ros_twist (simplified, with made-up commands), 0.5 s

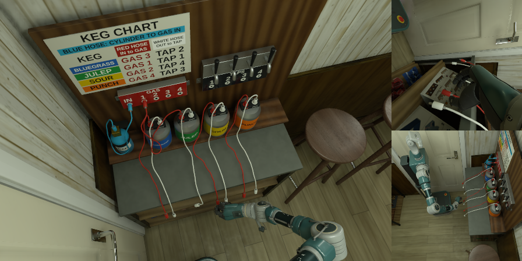R 380 -269 721, 64 15 -75, -12 99 9, 31, tips 15 24 124, 24 69 125, 6 70 125, -10 41 66, -22 39 59. Base. Camera 227 -66 2057, 39 -16 -91, -37 -93 0

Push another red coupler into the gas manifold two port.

twist: {linear: {x: 0.044, y: 0.014, z: -0.054}, angular: {x: -0.05, y: 0.09, z: 0.02}}
gripper: {position: 0.031}
thumb: {thumb_x: 0.000, thumb_y: 0.000, thumb_z: 0.000}
index: {index_x: 0.000, index_y: 0.000, index_z: 0.000}
middle: {middle_x: 0.000, middle_y: 0.000, middle_z: 0.000}
ring: {ring_x: 0.000, ring_y: 0.000, ring_z: 0.000}
little: {little_x: 0.000, little_y: 0.000, little_z: 0.000}
cmd_vel: {linear: {x: 0.000, y: 0.000}, angular: {z: 0.000}}
